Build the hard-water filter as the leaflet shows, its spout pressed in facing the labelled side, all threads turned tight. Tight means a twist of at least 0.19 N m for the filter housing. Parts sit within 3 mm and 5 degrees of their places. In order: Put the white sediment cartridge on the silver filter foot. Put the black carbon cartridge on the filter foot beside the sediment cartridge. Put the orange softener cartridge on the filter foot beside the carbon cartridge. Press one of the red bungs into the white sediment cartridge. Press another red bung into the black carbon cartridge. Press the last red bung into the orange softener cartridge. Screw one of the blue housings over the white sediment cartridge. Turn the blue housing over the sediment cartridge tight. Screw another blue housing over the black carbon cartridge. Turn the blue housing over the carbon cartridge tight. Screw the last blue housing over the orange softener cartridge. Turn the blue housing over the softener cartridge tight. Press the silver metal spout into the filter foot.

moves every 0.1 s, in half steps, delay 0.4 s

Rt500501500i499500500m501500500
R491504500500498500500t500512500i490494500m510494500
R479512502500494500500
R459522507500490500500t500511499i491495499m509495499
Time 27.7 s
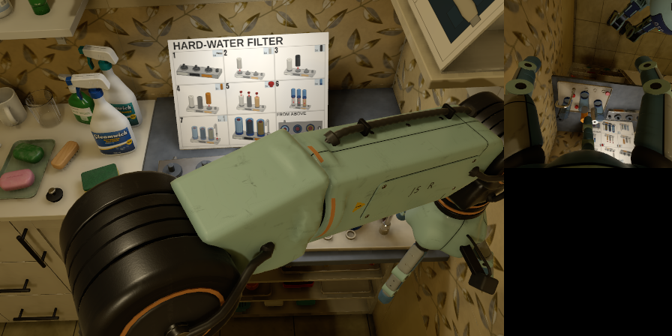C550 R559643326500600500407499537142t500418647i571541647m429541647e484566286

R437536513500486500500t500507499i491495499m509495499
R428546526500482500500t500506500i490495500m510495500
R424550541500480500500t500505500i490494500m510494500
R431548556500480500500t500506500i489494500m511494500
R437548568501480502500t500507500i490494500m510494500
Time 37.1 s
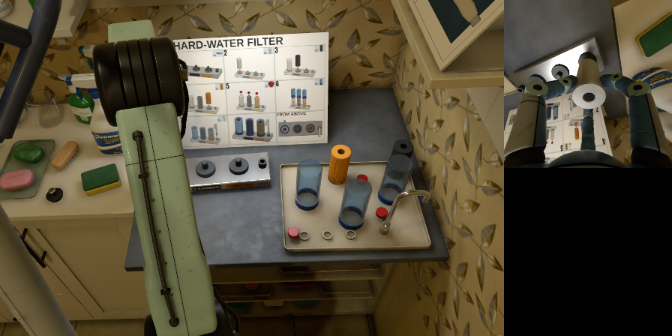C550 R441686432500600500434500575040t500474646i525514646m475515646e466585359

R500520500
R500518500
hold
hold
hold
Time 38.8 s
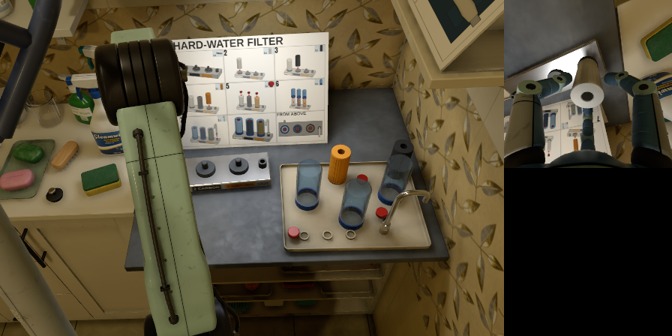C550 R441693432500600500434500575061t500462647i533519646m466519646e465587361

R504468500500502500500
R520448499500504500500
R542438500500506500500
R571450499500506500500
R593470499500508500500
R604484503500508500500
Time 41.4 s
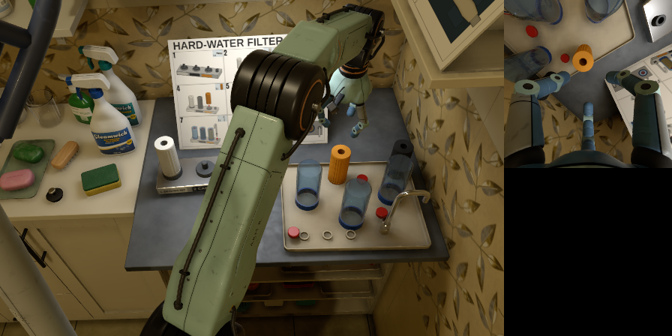C550 R556680435499600500453500589062t500461647i534519646m466520646e512598363

R588520493500506500500
R564518495500508500500
R538514497501508497500
R519506498
hold
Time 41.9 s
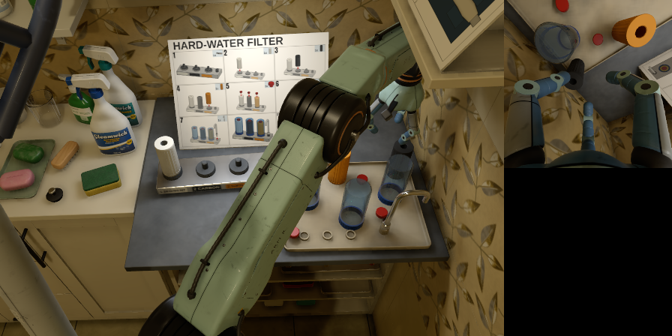C550 R583685433499600500457500590062t500461647i534519646m466520646e528616366

R500500500500500500500
hold
hold
R499512503
R499524503
R501542502
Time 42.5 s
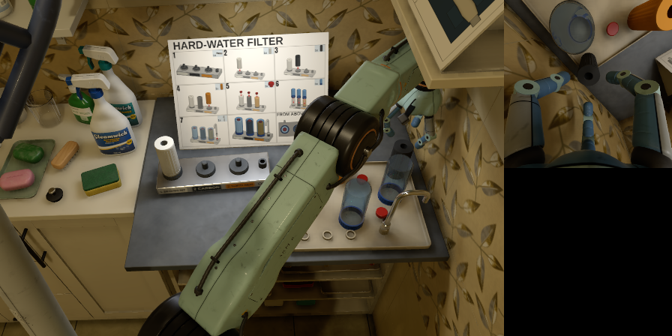C550 R588687432500600500460500592062t500461647i534519646m466520646e531621367

R501554502
R499562503
R500560500
R500548500
R500528500
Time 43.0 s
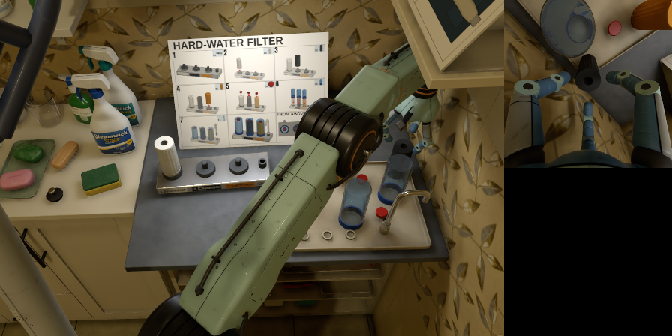C550 R588694433500600500460500592062t500461647i534519646m466520646e532622367

R500514500
hold
hold
hold
Rt500505500i496498500m504497500
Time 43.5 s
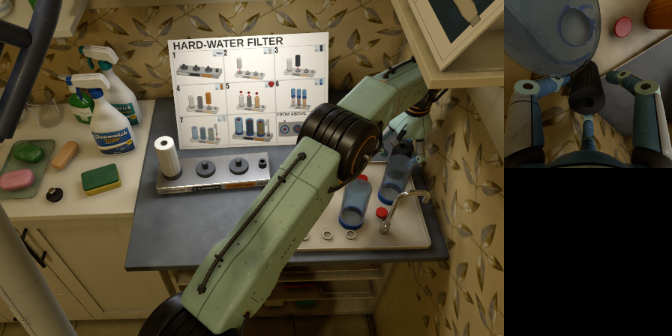C550 R588706433500600500460500592062t500461647i534519646m466520646e532626369

hold
Rt500505500
Rt500505500i496498500m504498500
Rt500505500i496498500m504498500
Rt500505500m504498500
Rt500502500i497498500m504498500
Rt500499500i497498500m504498500
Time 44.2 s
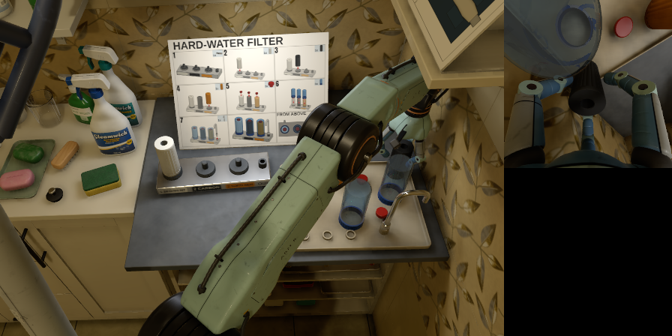C550 R588707433500600500460500592052t500467647i530517646m470517646e533626369

R500500500i497498500m501499500
Rt500501500i501500500
Rt500510497i491495497m510494496
Rt500518493i481489491m521489490
Rt500523490i473485485m527485485
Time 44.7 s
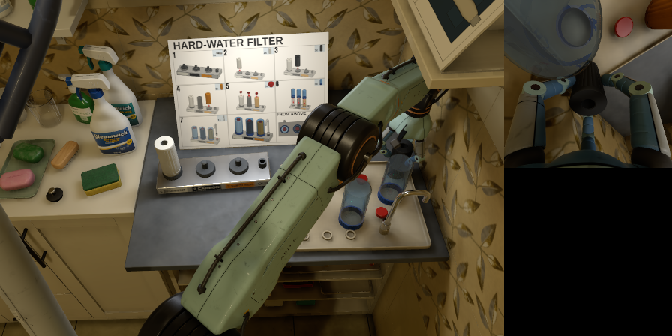C550 R588706433500600500460500592045t500469647i526515646m474515647e533626369

Rt500521491i474485486m526485486
R500492500
R500478500
R495458509
R485440523
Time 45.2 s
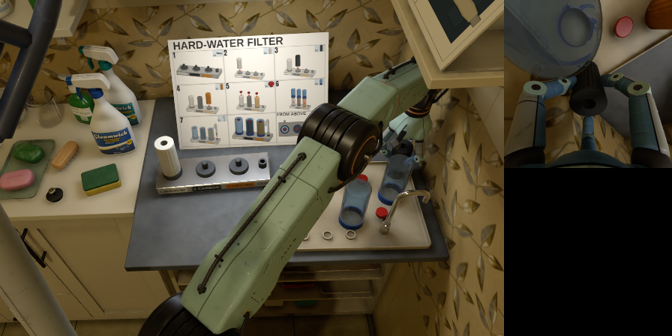C550 R588707433500600500460500592040t500472646i525514646m476514646e533626369

R462438536500504500500
R437450544500506500500
R417464545500506500500
R406474535500508500500
R401480526500508500500
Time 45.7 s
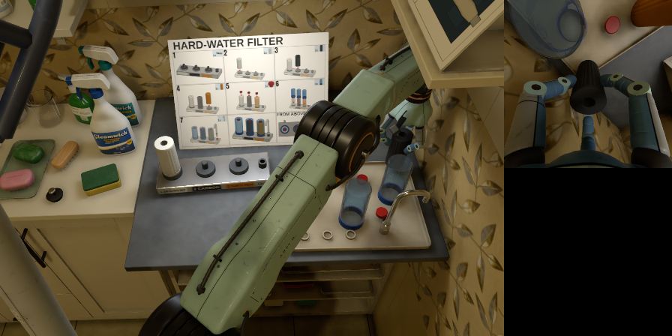C550 R586696436500600500461500592040t500472646i525514646m476514646e531625369

R399482520501508502500
R396484515501510502500
R398486510498510501500
R398486505498508501500
R397486503501508502500i474486487
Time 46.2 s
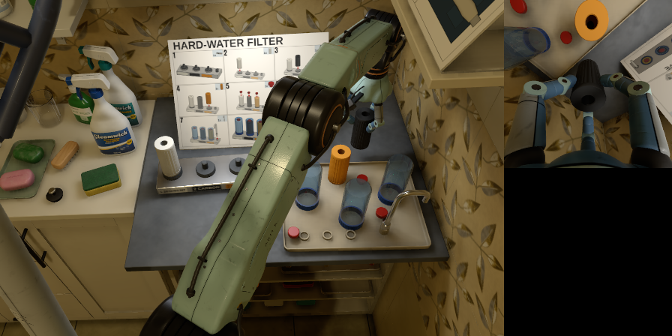C550 R561688446501600500467500595040t500472646i525514646m476514646e519614372

R397484499501510502500
R395484493500508500500
R396486488500508500500
R396486484499508503500
R401488479499508503500
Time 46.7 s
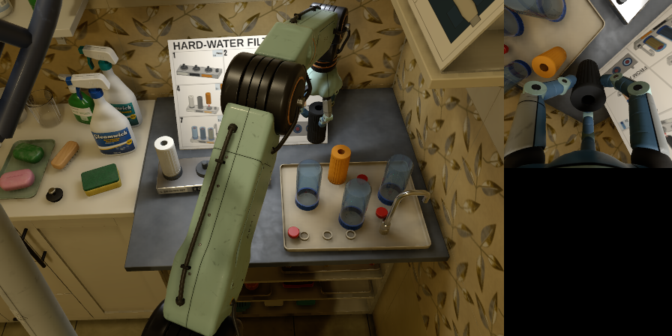C550 R533685448500600500476500597040t500472646i524514646m476514646e504601370

R400490477500508500500
R400494477500508500500
R401496475499508503500
R401504475499508503500
R401512475498508501500
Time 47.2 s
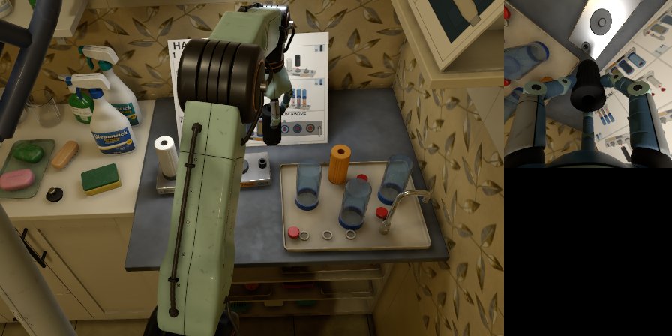C550 R504681443501600500484500599040t500472646i524514646m476514646e491590364

R405518477500508500500
R411524481501508502500
R429528486
R456524492499502503500
R476516496
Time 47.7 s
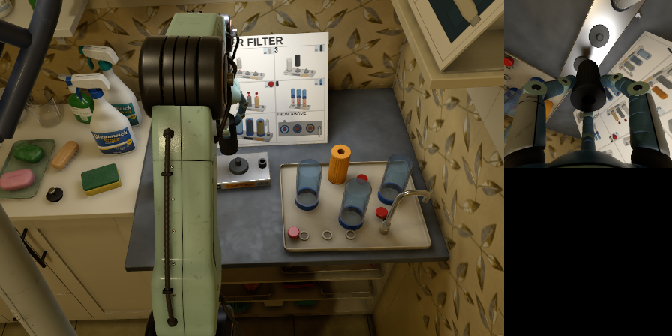C550 R477683436501600500492500600040t500472646i524514646m476514646e480584358

hold
hold
hold
hold
R501506497
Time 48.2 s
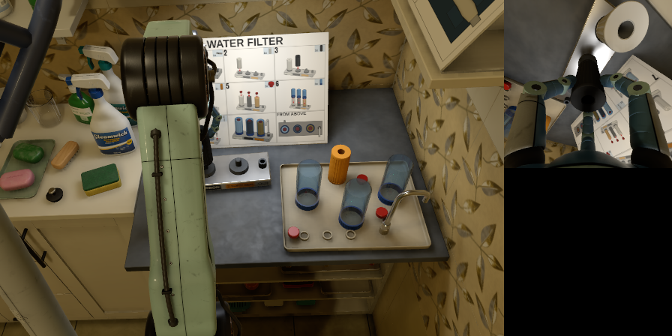C550 R463689433500600500496500600040t500472646i524514646m476514646e474584358

R499514494i474487486m526486487
R500520496
R499522498
R500522500
R499520498
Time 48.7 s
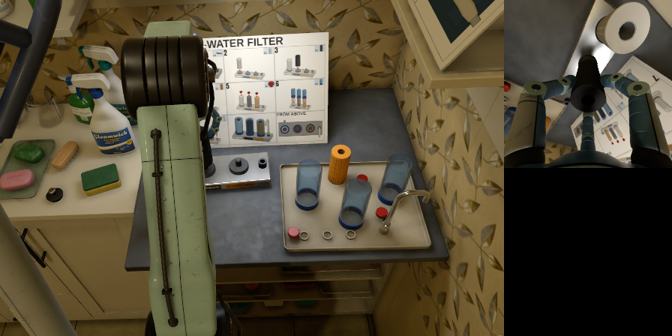C550 R463690433500600500495500600040t500472646i524514646m476514646e474584359

R499512498
hold
hold
Rt500515494i480489491m520489491
Rt500505499i493496498m507496498
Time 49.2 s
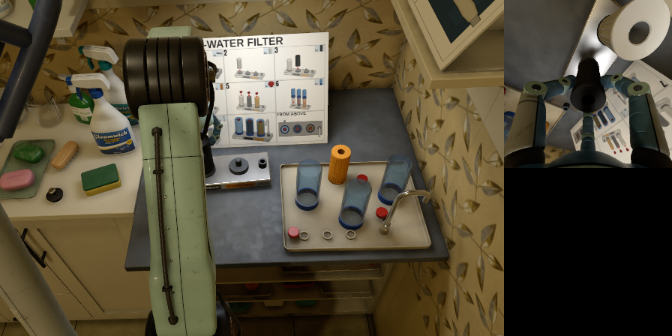C550 R463695433500600500495500600040t500473646i524515645m476514646e474585360

Rt500499500i501500500m499500500
Rt500497500i503501500m498501500
R500502500t500495500i504502500m496502500
Rt500490500i508504500m492504500
Rm491505500
Rm494503500
Rm498501500
Rm501500500
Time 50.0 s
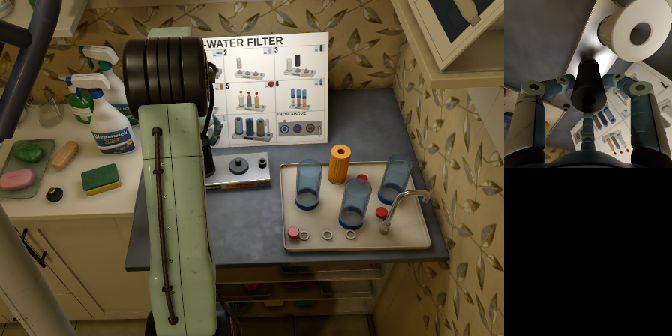C550 R463695433500600500495500600051t500467646i529517646m471517646e474586361

R500498500
R500484500
R503468501
R514446502
R532432502499502498500
R562444499
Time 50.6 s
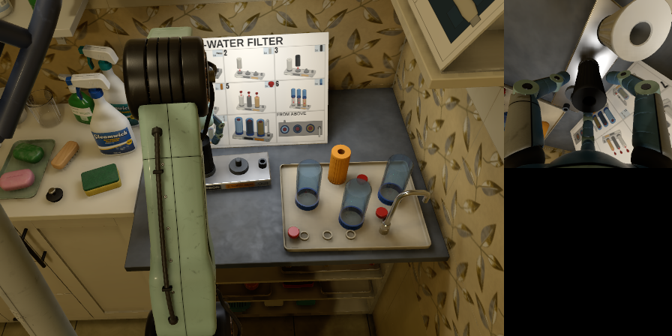C550 R463694433500600500495500600063t500461646i534520646m466520646e474585360

R590466498
R604482499
R606490498
R605498496500502500500
R605504496
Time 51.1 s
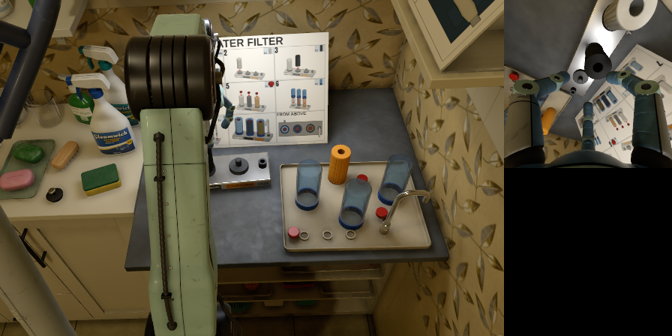C550 R473681433500600500496500600063t500461646i534520646m466520646e477581355

R603508497
R605512496
R607516495
R602516495
R604516494499502498500
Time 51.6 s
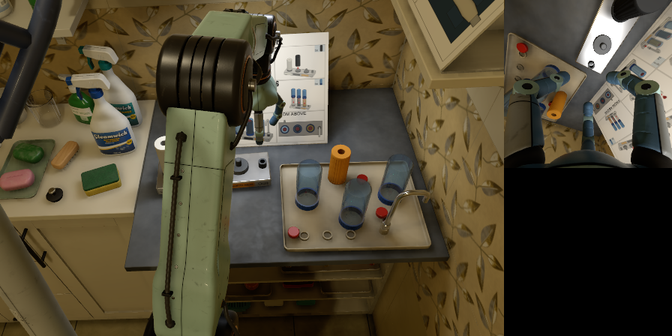C550 R502680432499600500497500600063t500461646i534520646m466520646e487581354

R604514494
R598516495
R589516495
R564514498
R539510499
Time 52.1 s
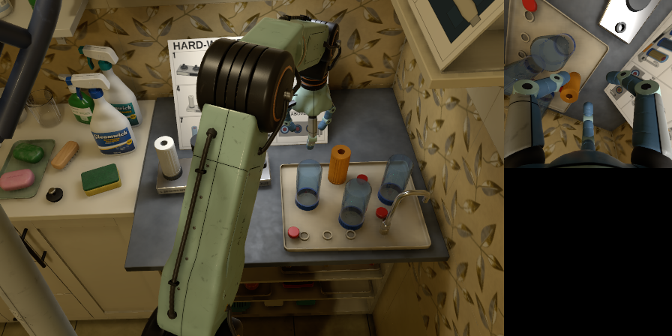C550 R534684431499600500498500600063t500461646i534520646m466520646e501588358

R519506498
hold
hold
hold
R500510500
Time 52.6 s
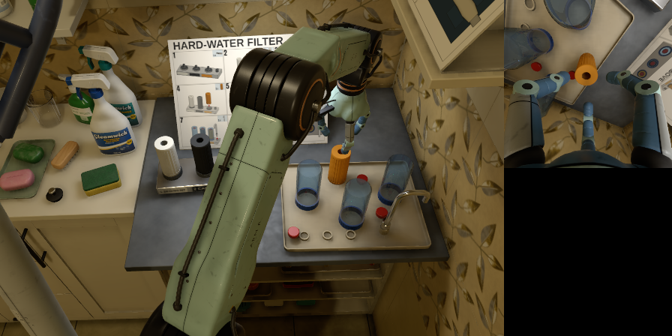C550 R549687430499600500498500600063t500461646i534520646m466520646e509593360

R500524500
R499542498
R499556498
R499560498
R499560498
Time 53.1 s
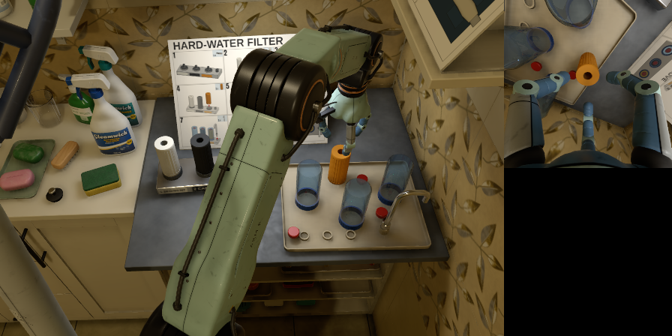C550 R550689430500600500498500600063t500461646i534520646m466520646e509593360

R500546500
R500530500
R500512500
hold
hold
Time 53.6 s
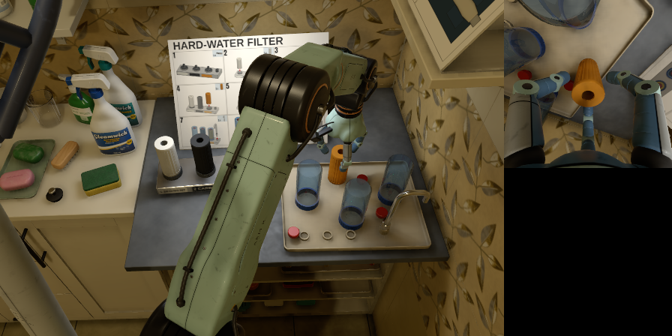C550 R549704429500600499498501600063t500461646i534520646m466520646e511598364

Rt500504500i497498500m504498500
R498500501
Rt500504500m504498500
Rt500504500i497498500m503498500
Rt500504500i497498500m503498500
Rt500504500i497498500m503498500
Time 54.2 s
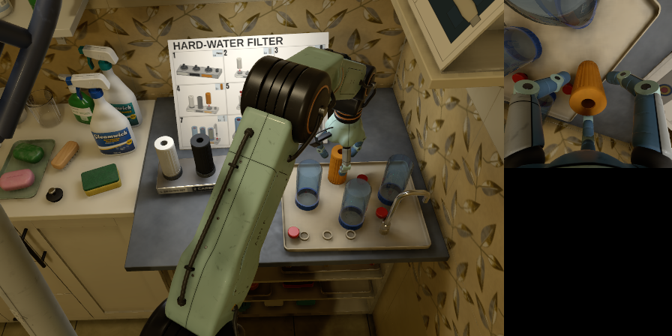C550 R549706429500600500498500600059t500463646i533519646m468519646e512600365

Rt500504500i497498500m503498500
Rt500504500i497498500m503498500
Rt500504500i497498500m503498500
Rt500499500i497498500m499500500
Ri497498500
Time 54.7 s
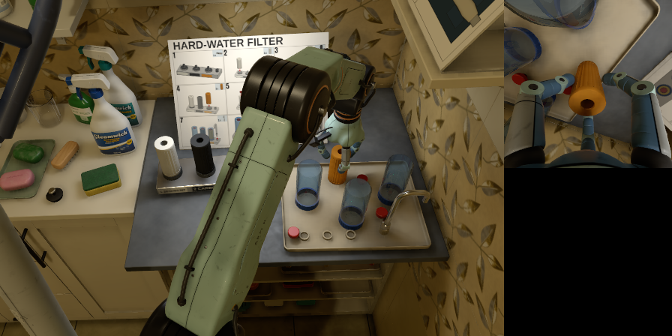C550 R549706429500600500498500600047t500469646i528516646m473516646e512600365

R500502500i497498500
Rt500509498i492495497m510494497
Rt500517494i482490492m520488492
R500498500t500523491i475485486m528484486
R498484501
R492468502i475486486
R474448506m525485487
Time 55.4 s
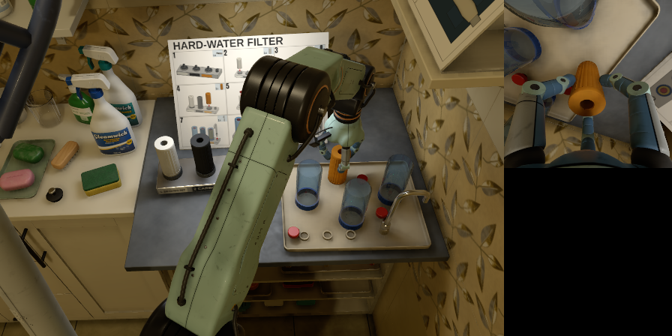C550 R549707429500600500498500600042t500471646i524514646m474515646e512600365

R452434512
R431434518
R417442521
R406456517
R401470510
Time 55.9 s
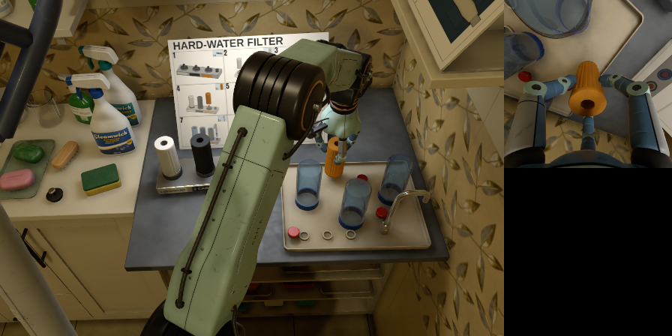C550 R545698430500600500498500600040t500472646i524513646m475515646e509596363

R396476506
R395480504
R394488502
R395498500
R402508499
